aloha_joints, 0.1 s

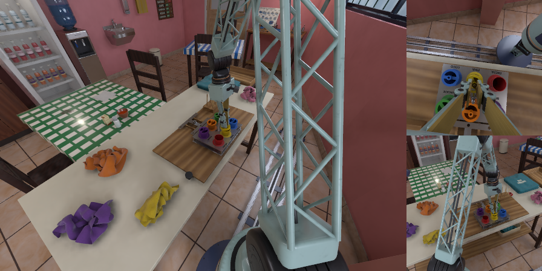R joints 13 32 113 -12 43 -37, 644 -193 129, -16 -11 -98, -55 84 0, 13. Torso joints 67. Base. Head -22 44. Camera 56 179 700, 66 -27 -70, -38 -93 0
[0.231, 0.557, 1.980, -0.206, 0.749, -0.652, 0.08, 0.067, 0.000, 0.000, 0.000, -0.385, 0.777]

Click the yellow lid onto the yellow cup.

[0.237, 0.557, 1.993, -0.206, 0.729, -0.655, 0.00, 0.067, 0.000, 0.000, 0.000, -0.384, 0.777]
